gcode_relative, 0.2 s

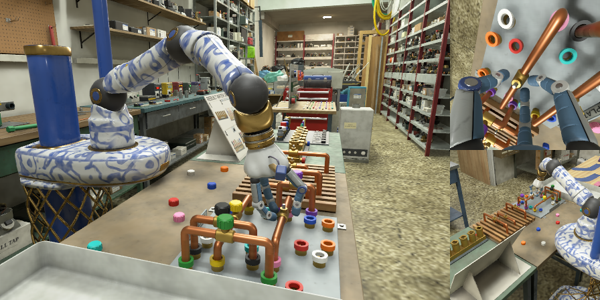R 646 -246 51, 23 10 -97, -97 2 -23, 29, tips 0 -38 146, 12 7 146, -14 8 145. Base. Camera 734 -857 338, -30 92 -24, 95 31 -1

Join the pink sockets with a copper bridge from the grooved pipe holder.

G91 G1 X-0.5 Y-1.0 Z17.4 A-0.5 B1.0 C0.0 S37.3
M100 (thumb) 0.0 11.4 -0.7
M100 (index) -3.4 -2.6 0.1
M100 (middle) 6.1 -2.1 0.4
